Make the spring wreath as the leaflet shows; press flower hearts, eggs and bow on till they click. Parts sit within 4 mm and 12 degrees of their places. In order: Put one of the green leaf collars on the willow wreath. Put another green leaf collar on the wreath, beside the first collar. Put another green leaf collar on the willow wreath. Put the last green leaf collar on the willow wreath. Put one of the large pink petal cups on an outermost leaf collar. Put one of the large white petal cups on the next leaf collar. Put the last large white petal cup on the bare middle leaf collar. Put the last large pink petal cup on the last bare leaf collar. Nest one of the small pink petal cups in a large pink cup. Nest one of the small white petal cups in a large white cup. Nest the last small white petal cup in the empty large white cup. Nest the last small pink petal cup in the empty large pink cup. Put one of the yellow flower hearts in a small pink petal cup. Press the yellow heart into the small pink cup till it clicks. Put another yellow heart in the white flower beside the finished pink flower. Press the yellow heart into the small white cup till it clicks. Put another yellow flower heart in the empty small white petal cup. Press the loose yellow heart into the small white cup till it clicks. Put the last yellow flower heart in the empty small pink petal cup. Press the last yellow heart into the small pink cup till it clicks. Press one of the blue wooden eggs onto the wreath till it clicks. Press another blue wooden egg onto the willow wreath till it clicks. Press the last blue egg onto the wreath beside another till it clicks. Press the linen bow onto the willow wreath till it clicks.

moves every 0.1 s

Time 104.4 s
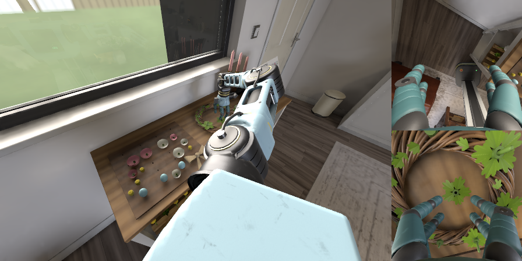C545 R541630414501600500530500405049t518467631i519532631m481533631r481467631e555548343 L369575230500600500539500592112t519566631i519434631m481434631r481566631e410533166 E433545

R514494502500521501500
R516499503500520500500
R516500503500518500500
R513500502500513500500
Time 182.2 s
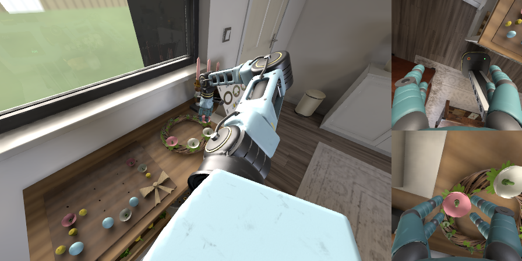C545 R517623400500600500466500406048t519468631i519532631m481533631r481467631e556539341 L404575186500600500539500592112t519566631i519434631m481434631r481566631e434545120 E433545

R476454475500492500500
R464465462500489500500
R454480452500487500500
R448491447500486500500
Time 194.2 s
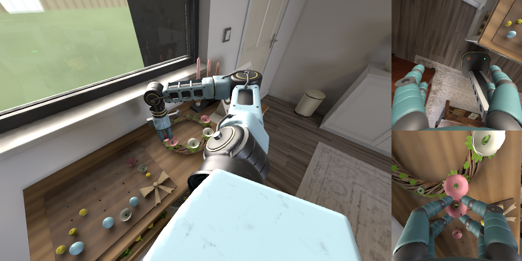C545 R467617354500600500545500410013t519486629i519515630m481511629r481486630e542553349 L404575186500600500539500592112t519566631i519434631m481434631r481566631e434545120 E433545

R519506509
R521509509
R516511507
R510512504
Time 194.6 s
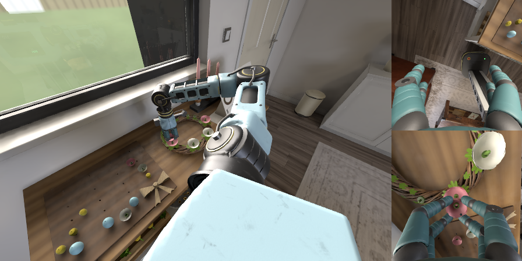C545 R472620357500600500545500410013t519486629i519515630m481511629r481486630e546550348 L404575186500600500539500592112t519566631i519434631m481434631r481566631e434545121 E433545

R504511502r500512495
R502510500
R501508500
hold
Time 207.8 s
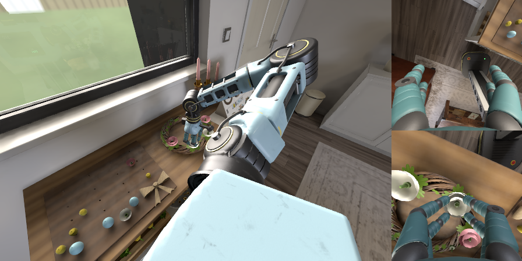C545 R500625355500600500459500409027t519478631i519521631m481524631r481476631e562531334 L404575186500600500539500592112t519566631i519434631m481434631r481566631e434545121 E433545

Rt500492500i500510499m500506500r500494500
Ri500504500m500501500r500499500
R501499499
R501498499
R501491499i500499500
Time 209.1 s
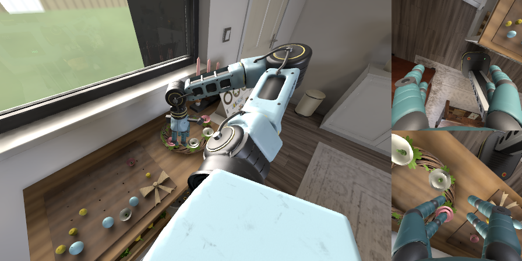C545 R485611344501600501489501401039t519472631i519527631m481527631r481473631e558535338 L404575186500600500539500592112t519566631i519434631m481434631r481566631e434545121 E433545

R454502455499475501500
R456503453500475501500
R458503451500475501500
R460504449500474501500
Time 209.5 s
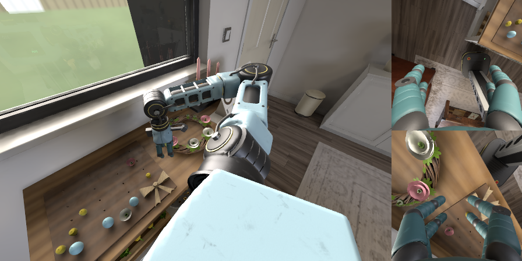C545 R471612330501600500517500401039t519472631i519527631m481527631r481473631e544550348 L404575186500600500539500592112t519566631i519434631m481434631r481566631e434545121 E433545

R462505448499474501500e439559511
R464508447500474501500e436555503
R466511446500475501500
R467514446500475500500
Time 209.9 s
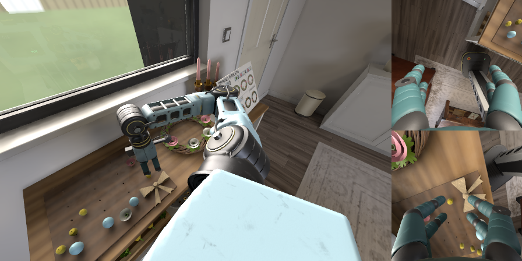C545 R459615313500600500544500410039t519472631i519527631m481527631r481473631e525569351 L404575186500600500539500592112t519566631i519434631m481434631r481566631e434545121 E433545

R468516446500474501500
R469517446500474500500
R470518446500474501500e442520479
R472519447500475501500e446514478
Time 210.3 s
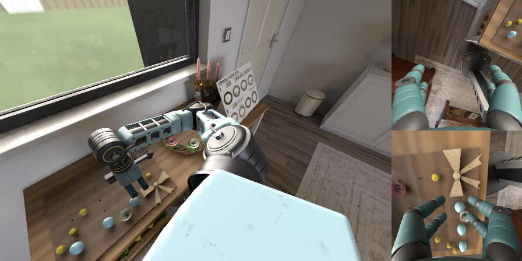C545 R449620296501600500567500426039t519472631i519527631m481527631r481473631e505581345 L404575186500600500539500592112t519566631i519434631m481434631r481566631e434545121 E433545

R474519451500477501500e452510477
R478517458499481501500
R483513468499488501500
R489508479
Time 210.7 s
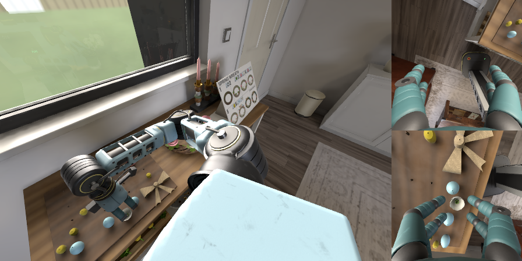C545 R441626282501600501582500443039t519472631i519527631m481527631r481473631e491584338 L405575186500600500539500592112t519566631i519434631m481434631r481566631e434545121 E433545

R495504489
hold
hold
hold
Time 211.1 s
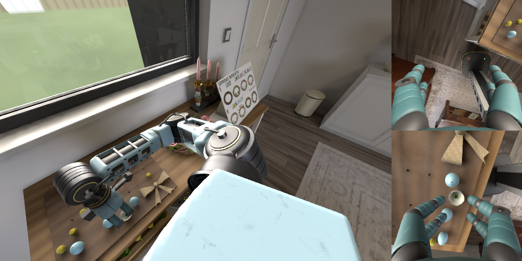C545 R439627280500600500583500444039t519472631i519527631m481527631r481473631e489585336 L405575186500600500539500592112t519566631i519434631m481434631r481566631e434545121 E433545

hold
hold
R501500501
R501500502
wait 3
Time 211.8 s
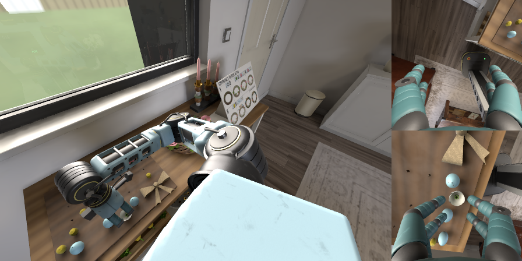C545 R439627280500600500583500444039t519472631i519527631m481527631r481473631e489585336 L405575186500600500539500592112t519566631i519434631m481434631r481566631e434545121 E433545

R502508500
R502517501
R501525501
R501527501
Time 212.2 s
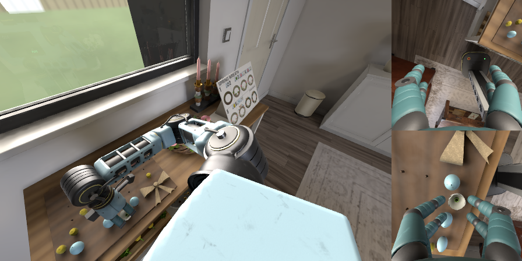C545 R439632280500600500583500444039t519472631i519527631m481527631r481473631e490586336 L405575186500600500539500592112t519566631i519434631m481434631r481566631e434545121 E433545

R501524500
R501518500
hold
R502505500
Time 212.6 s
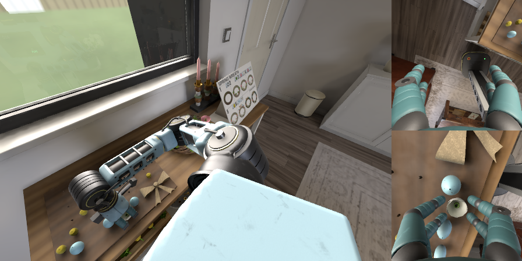C545 R439638280500600500583500444039t519472631i519527631m481527631r481473631e491588336 L405575186500600500539500592112t519566631i519434631m481434631r481566631e434545121 E433545

hold
hold
hold
Rt500504500i500495500m500496500r500504500
hold
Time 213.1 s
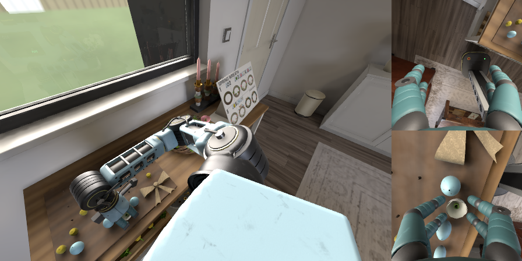C545 R439638280500600500583500444038t519473631i519527631m481527631r481473631e492588336 L405575186500600500539500592112t519566631i519434631m481434631r481566631e434545121 E433545

Rt500504500m500496500r500504500
Rt500504500i500495500m500496500r500504500
Rt500504500i500496500m500496500r500504500
Rt500504500i500496500m500496500r500504500
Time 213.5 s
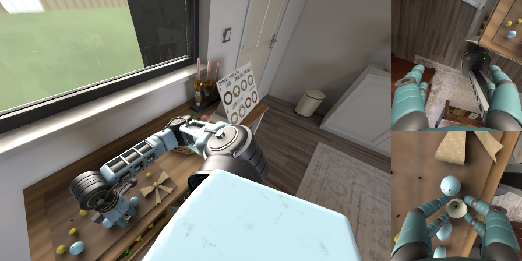C545 R439638280500600500583500444026t519479631i519521631m481522631r481478631e492588336 L405575186500600500539500592112t519566631i519434631m481434631r481566631e434545121 E433545

Rt500504500i500496500m500496500r500504500
Rt500504500i500496500m500496500r500504500
Rt500504500i500495500m500496500r500504500
Rt500501500i500499500m500499500r500501500
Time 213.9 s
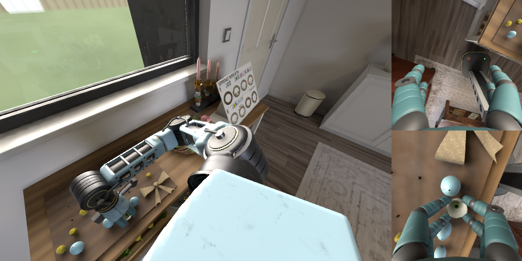C545 R439638280500600500583500444018t519483631i519517631m481518631r481482631e492588336 L405575186500600500539500592112t519566631i519434631m481434631r481566631e434545121 E433545

Rt500503499i500494498m500495498r500505498
Rt500506497i500490495m500490496r500510496
R501499500t500508497i500487495m500488495r500512495
R501493500i500489496m500489496r500511496
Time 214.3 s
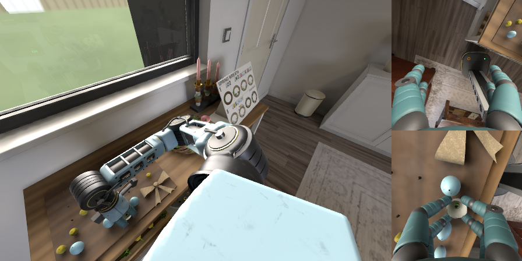C545 R439638280500600500583500444014t519484630i519515630m481516630r481484630e492588336 L405575186500600500539500592112t519566631i519434631m481434631r481566631e434545121 E433545

R501485500t500506498i500491497
R501474501m500491497r500509497
R501465500
R501464500e490483504
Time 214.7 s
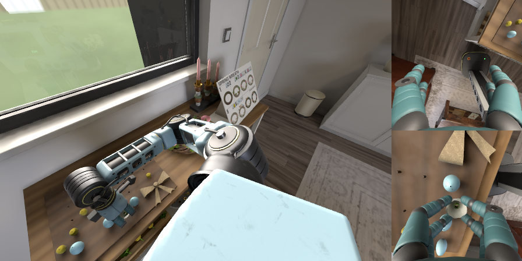C545 R439632280500600500583500444013t519485630i519514630m481515630r481485630e491586336 L405575186500600500539500592112t519566631i519434631m481434631r481566631e434545121 E433545

R501469500e489480505
R501480500e492483505
hold
hold
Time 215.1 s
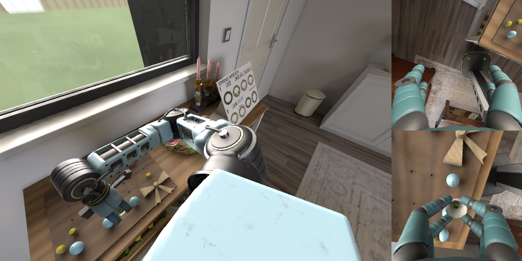C545 R439623280500600500583500444013t519485630i519514630m481515630r481485630e488581338 L405575186500600500539500592112t519566631i519434631m481434631r481566631e434545121 E433545

hold
hold
R507497511500502500500
R514494522500503500500
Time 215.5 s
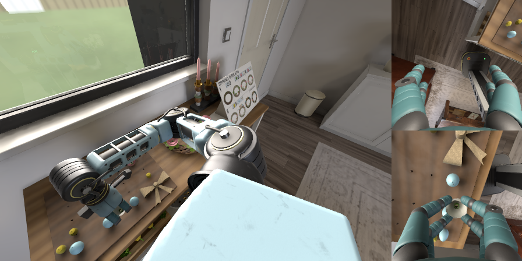C545 R440623280500600500583500444013t519485630i519514630m481515630r481485630e488580338 L405575186500600500539500592112t519566631i519434631m481434631r481566631e434545121 E433545

R524490540500506500500
R531487553500508500500
R537486562500510500500
R540487566500511499500
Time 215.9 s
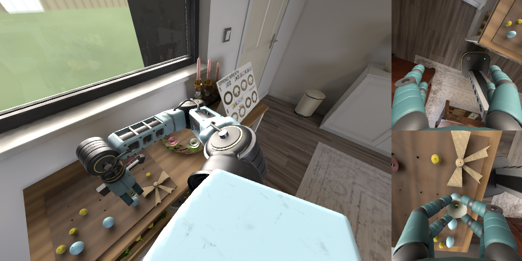C545 R448620295499600500578500438013t519485630i519515630m481515630r481485630e503576347 L405575186500600500539500592112t519566631i519434631m481434631r481566631e434545121 E433545

R541490567500511499500
R542493567501511499500
R543496566501511499500
R545498565501511499500
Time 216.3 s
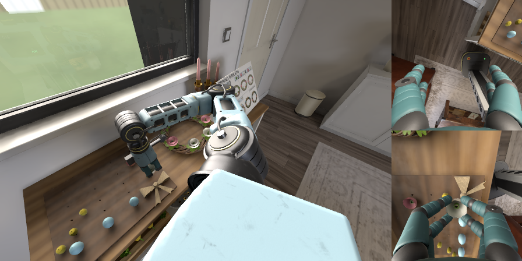C545 R460617315500600500570500428013t519485630i519515630m481515630r481485630e528564352 L404575186500600500539500592112t519566631i519434631m481434631r481566631e434545120 E433545

R548499563501511499500
R551499561501511500500
R554499558501511500500
R556498556500511500500e552457468
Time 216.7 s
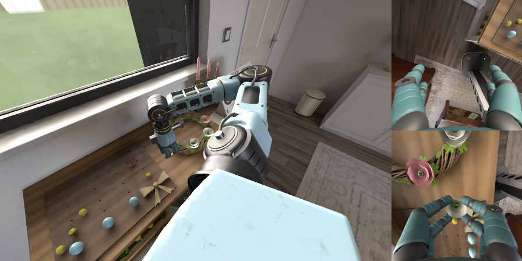C545 R475617335500600500561500421013t519485630i519515630m481515630r481485630e550547346 L404575186500600500539500592112t519566631i519434631m481434631r481566631e434545120 E433545

R557498555500511499500
R557499555500511500500
R557500554501511500500t499505498i501490496m501491497r501509497
R557499553501511500500
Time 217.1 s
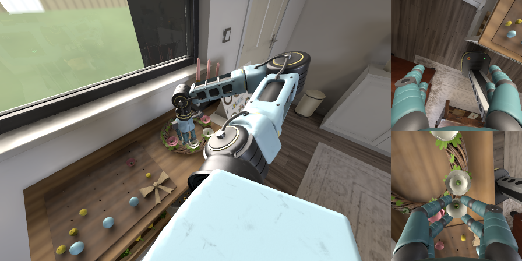C545 R493618353499600499551499414013t519485630i519514630m481515630r481485630e563537335 L404575186500600500539500592112t519566631i519434631m481434631r481566631e434545121 E433545

R553499549501510499500
R548499544501509499500t499506498i501491496m501491497r501509497
R538499534e509497489
R528499524i501491497m501491497r501509497
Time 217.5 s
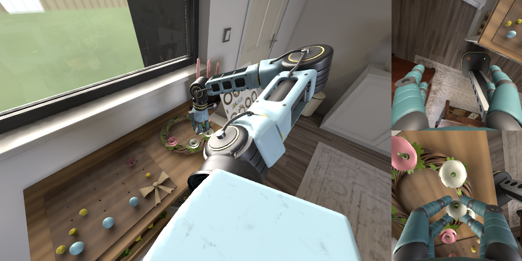C545 R508617367500600499542500409014t519484630i519514630m481515630r481485630e568533329 L404575186500600500539500592112t519566631i519434631m481434631r481566631e434545121 E433545

R516499514
hold
Ri501491496m501491497r501509497
Ri501490496m501491497r501509497
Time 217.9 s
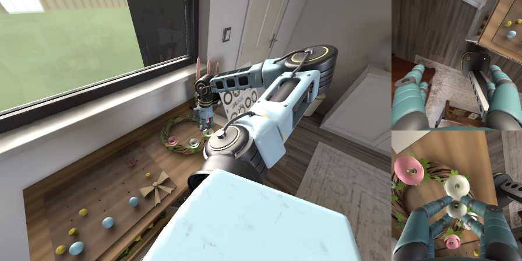C545 R512617371500600500541500409014t519485630i519515630m481515630r481485630e569533328 L404575186500600500539500592112t519566631i519434631m481434631r481566631e433545121 E433545

Ri501490496m501491497r501509497
Ri501491497m501491497r501509497
Ri501491497m501491497r501509497
Ri501491497m501491497r501509497
R500499498i501491497m501491497r501509497
Ri501490496m501491497r501509497
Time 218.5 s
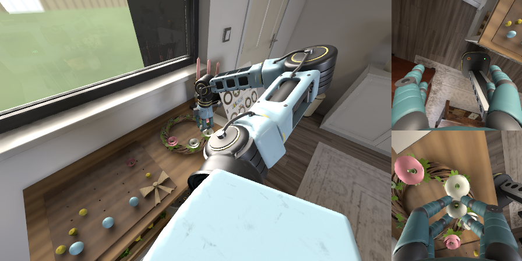C545 R512617371500600500541500409014t519485630i519515630m481515630r481485630e569533328 L404575186500600500539500592112t519566631i519434631m481434631r481566631e434545121 E433545

Ri501490496m501491497r501509497
Ri501490496m501491497r501509497
Ri501491497m501491497r501509497
Ri501491497m501491497r501509497
Ri501491497m501491497r501509497
R506501501i501490497m501491497r501509497
R514503505i501490496m501491496r501509496
R520506508i501490496m501491496r501509496
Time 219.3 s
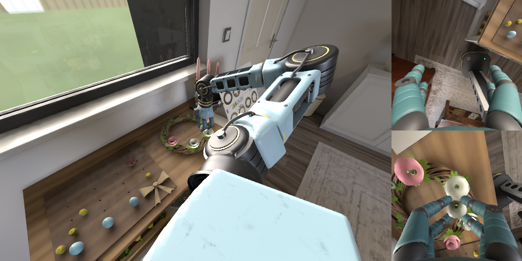C545 R513617371500600500541500409014t519485630i519515630m481515630r481484630e569532328 L404575186500600500539500592112t519566631i519434631m481434631r481566631e434545121 E433545

R521510508i501491496m501491497r501509497
R516511506i502491496m502491497r502509497
R510512503i502491496m502491497r502509497
R504510501i502491497m502491497r502509497
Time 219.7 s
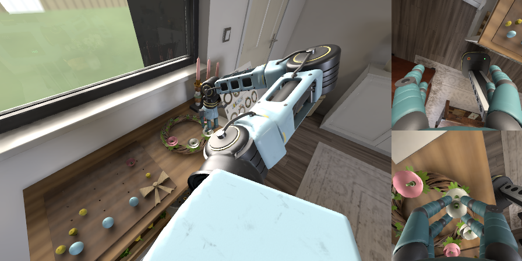C545 R518621373500600500541500409014t519485630i519514630m481515630r481484630e569532327 L404575186500600500539500592112t519566631i519434631m481434631r481566631e433545121 E433545

R502510500i502491497m502491497r502509497
R501508499i502491497m502491497r502509497
Ri502490497m502491497r502509497
Ri502490496m502491497r502509497
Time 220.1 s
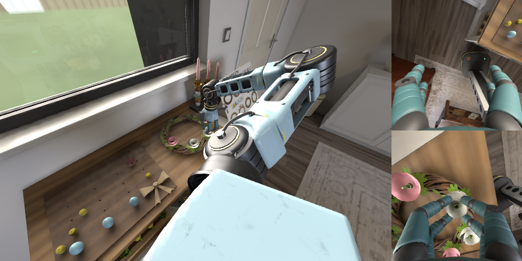C545 R519624374500600500541500409014t519485630i519515630m481515630r481484630e569533328 L404575186500600500539500592112t519566631i519434631m481434631r481566631e434545121 E433545

Ri502490496m502491497r502509497
Ri502490496m502491497r502509497
Ri502491496m502491496r502509497
Ri502491496m502491496r502509497
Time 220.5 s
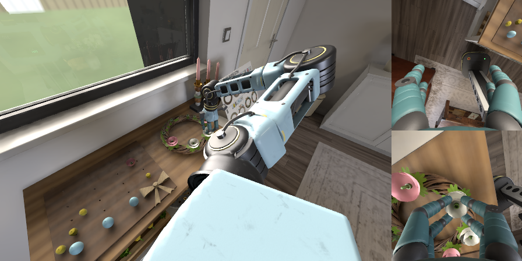C545 R519624374500600500541500409014t519485630i519515630m481515630r481484630e569533328 L404575186500600500539500592112t519566631i519434631m481434631r481566631e433545121 E433545

R500502500i502491497m502491497r502509497
R500504500i502491497m502491497r502509497
Ri502491497m502491497r502509497
Ri502490496m502491497r502509497
